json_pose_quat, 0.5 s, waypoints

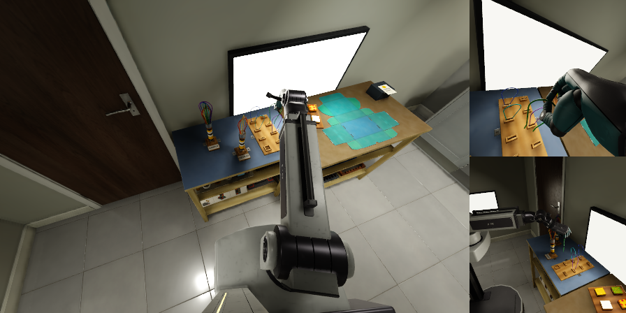R 692 -92 300, 28 17 -94, 88 -45 18, 0, tips 18 39 103, 20 54 103, 7 34 79, -8 30 71, -17 31 63. Base. Camera 24 165 892, 55 -4 -84, -8 -100 0
{"arm": {"position": [0.692, -0.092, 0.300], "rotation": [0.001, 0.834, 0.526, 0.166], "gripper": 0.000, "thumb": [0.018, 0.039, 0.103], "index": [0.020, 0.054, 0.103], "middle": [0.007, 0.034, 0.079], "ring": [-0.008, 0.030, 0.071], "little": [-0.017, 0.031, 0.063]}, "base": [0.000, 0.000, 0.000]}

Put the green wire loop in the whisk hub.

{"arm": {"position": [0.685, -0.029, 0.397], "rotation": [0.043, 0.931, 0.324, 0.165], "thumb": [0.017, 0.040, 0.103], "index": [0.020, 0.053, 0.102], "ring": [-0.009, 0.030, 0.070], "little": [-0.017, 0.031, 0.064]}}
